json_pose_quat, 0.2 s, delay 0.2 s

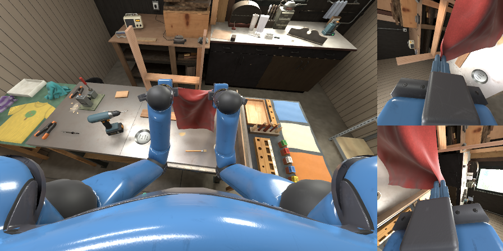R 553 -126 541, 81 0 -58, 58 0 81, 4. L 553 88 564, 82 0 -57, -57 0 -82, 3. Base. Head 0 58. Camera 99 0 968, 53 0 -85, 0 -100 0
{"right": {"position": [0.553, -0.126, 0.541], "rotation": [0.324, 0.627, 0.631, 0.324], "gripper": 0.004}, "left": {"position": [0.553, 0.088, 0.564], "rotation": [0.328, -0.627, 0.626, -0.327], "gripper": 0.003}, "base": [0.000, 0.000, 0.000], "head": [0.000, 1.012]}

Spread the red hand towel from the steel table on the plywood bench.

{"right": {"rotation": [0.324, 0.627, 0.629, 0.325], "gripper": 0.002}, "left": {"rotation": [0.329, -0.627, 0.626, -0.327], "gripper": 0.001}}
